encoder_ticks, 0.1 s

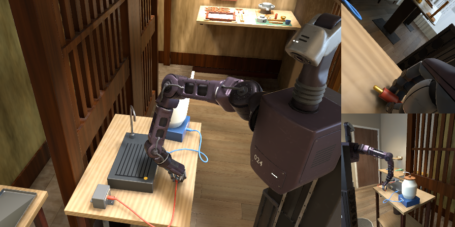R joints 52 73 -120 85 -66 53 22, 168 -394 19, 2 3 -100, -88 48 0, 9, tips 13 29 104, 21 51 105, 5 49 105, -8 34 52, -17 33 46. Torso joints 830. Base. Camera 618 392 980, -38 -73 -57, -89 45 2
2644,2876,682,3015,1297,2656,2293,9,13,29,104,21,51,105,5,49,105,-8,34,52,-17,33,46,830,0,0,2048

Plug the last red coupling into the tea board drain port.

2681,2906,674,3078,1211,2676,2315,0,15,44,99,19,42,102,5,42,101,-8,34,50,-17,33,45,830,0,0,2048
